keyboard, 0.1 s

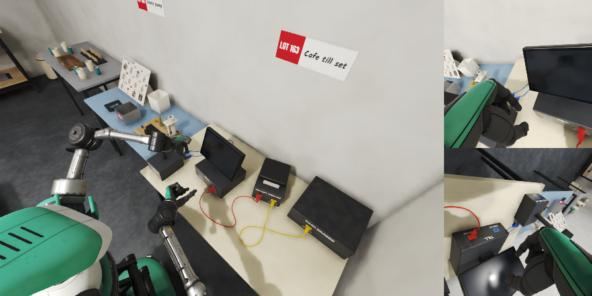R -117 727 423, 67 29 68, -71 51 48, 20, tips 15 22 124, 15 71 126, 6 43 74, -10 40 66, -21 39 60. L -150 689 588, 24 97 -1, -6 1 -100, 12, tips 15 -28 124, 15 -65 125, 6 -44 74, -10 -41 66, -22 -39 60. Base. Camera 963, 2 74 68, 100 -2 0

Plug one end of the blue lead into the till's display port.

R> x1 B -6 23 -2.1
